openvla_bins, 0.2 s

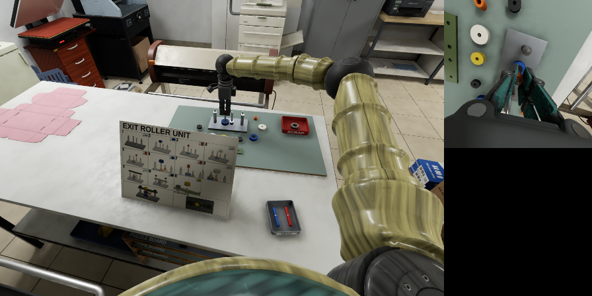R 16 -184 1052, 0 70 71, 14 -71 69, 13. Base. Head -24 46. Camera 726, 0 -70 -72

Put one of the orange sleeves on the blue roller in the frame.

129 141 141 128 128 128 1 128 128 128 128 128
